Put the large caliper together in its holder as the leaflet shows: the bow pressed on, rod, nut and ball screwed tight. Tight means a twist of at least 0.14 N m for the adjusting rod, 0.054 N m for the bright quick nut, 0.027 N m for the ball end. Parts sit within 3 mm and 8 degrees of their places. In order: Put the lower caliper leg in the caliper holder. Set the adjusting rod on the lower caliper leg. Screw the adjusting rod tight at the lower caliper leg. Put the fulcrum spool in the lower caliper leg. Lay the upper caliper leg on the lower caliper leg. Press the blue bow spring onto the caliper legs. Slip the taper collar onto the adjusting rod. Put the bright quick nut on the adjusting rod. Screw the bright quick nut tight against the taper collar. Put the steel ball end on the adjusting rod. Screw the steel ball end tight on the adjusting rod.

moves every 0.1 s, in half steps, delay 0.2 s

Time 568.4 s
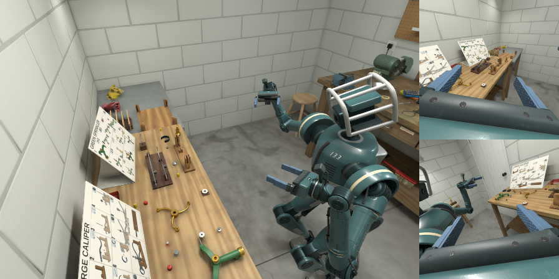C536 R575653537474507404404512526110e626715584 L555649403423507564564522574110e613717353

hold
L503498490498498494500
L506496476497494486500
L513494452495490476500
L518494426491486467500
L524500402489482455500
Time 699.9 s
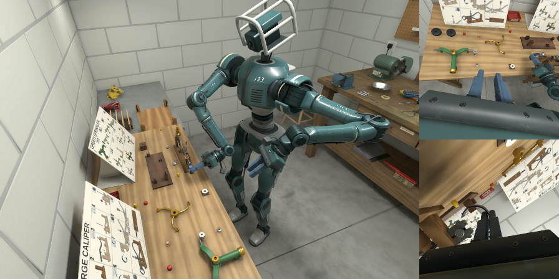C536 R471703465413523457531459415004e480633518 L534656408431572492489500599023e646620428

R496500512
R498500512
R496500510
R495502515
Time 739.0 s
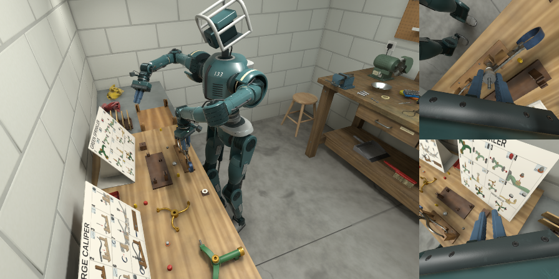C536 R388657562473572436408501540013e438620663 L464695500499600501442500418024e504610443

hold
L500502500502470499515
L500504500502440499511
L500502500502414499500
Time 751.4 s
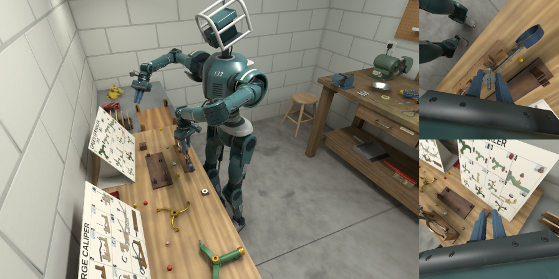C536 R388656562473572436408501540013e438619663 L464695500499600501439500420030e503610443

L500500500502416499500
L500500500502400499500
L500500500500392500500e503504497
L500500500500390500500
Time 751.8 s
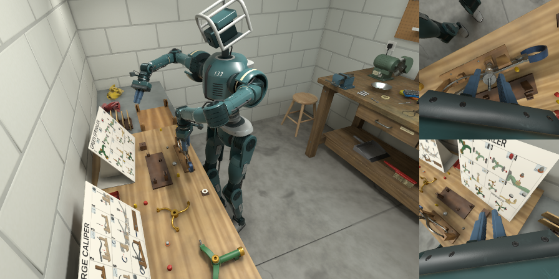C536 R388656562473572436408501540013e438619663 L464695499499600501488501401035e504612442

L500500500500390500500
L500500500502390499500
L500500500502390499500
L500500500500390500500
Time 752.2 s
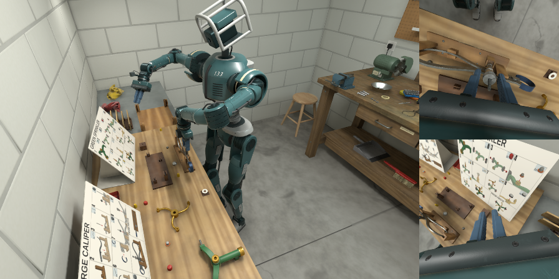C536 R388656562473572436408501540013e438619663 L464695499499600501562501421035e505614442

L500500500500390500500e501506497
L500500500500392500500
L500500500502390499500
L500500500502390499500
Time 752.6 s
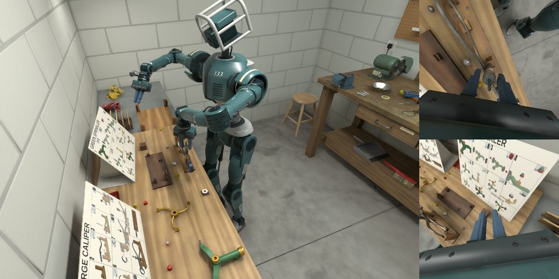C536 R388657562473572436408501540013e438620663 L464695499499600501599501488035e505616441

L500500500500392500500
L498500501500392500500
L501500502500390500500e502510499
L500500500500390500500
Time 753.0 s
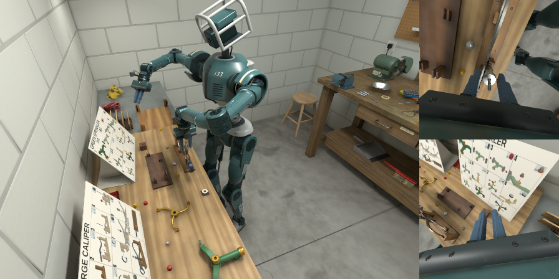C536 R388656562473572436408501540013e438620663 L464695500499600501579500561035e506619441

L500500500500390500500
L500500500502390499500
L500500500502390499500e506514498
L500500500500390500500
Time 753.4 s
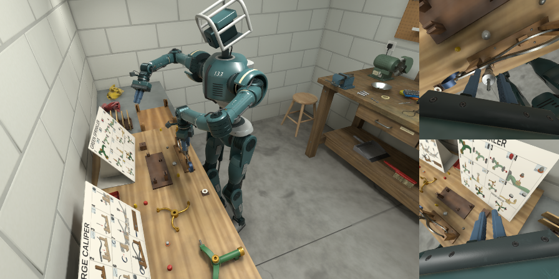C536 R388656562473572436408501540013e438619663 L464695500499600501513499599035e507622441

L500500500500390500500
L500500500500392500500
L500500500502390499500e506512498
L500500500502394499500
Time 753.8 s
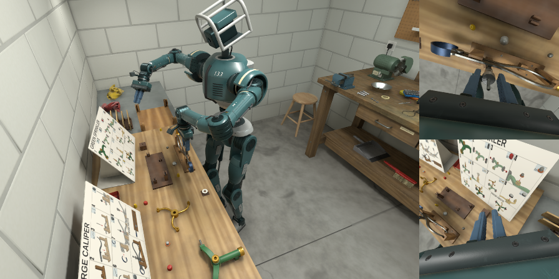C536 R388657562473572436408501540013e438619663 L464695500499600501432499573035e508625440

L500500500500406500500
L500500500500428500481
L501500502500484500500
L500500500500540500500
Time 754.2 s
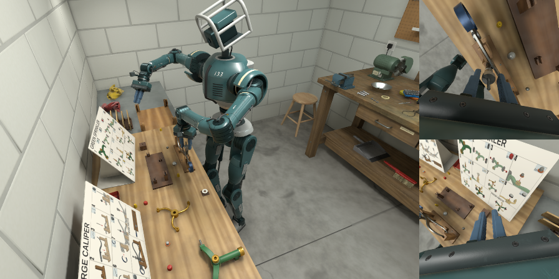C536 R388656562473572436408501540013e438620663 L464695499499600501403499525033e509628440

L500500500500582500500
L498500501500600500500e494480500
L498500501498608501500
L498500501498610501500
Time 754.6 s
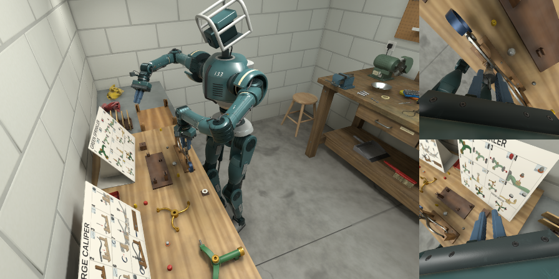C536 R388656562473572436408501540013e438620663 L464695499500600501425499566025e509626440

L498500501499610503500
L498500501501610502500
L499500503500610500500e493482503
L499500503498610501500
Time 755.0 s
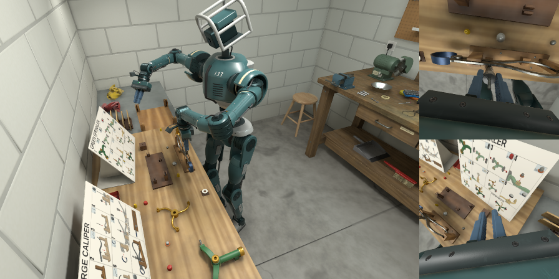C536 R388656562473572436408501540013e438620663 L464695499499600501494499600025e508623440

L499500503499610503500
L499500503501610502500
L499500503500610500500e494484502
L499500503500610500500
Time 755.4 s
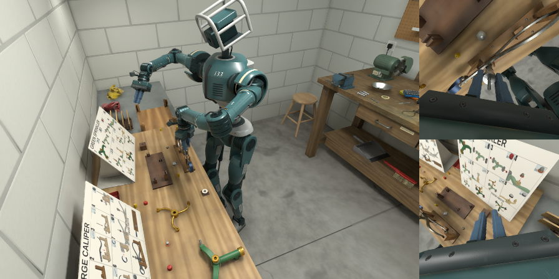C536 R388656562473572436408501540013e438619663 L464695499499600501566500575024e507620441

L499500503500610500500
L499500503500610500500
L499500503501610502500e493482503
L499500503501610502500
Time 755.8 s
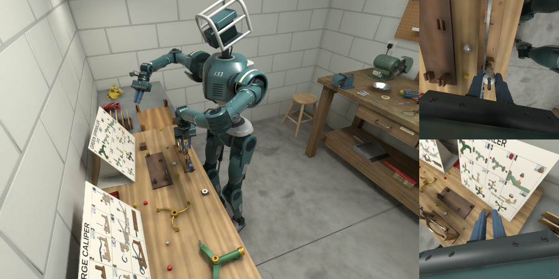C536 R388656562473572436408501540013e438620663 L464695499500600501600500507024e506617441

L499500503498610501500
L499500503498610501500
L499500503500610500500
L501500502500610500500
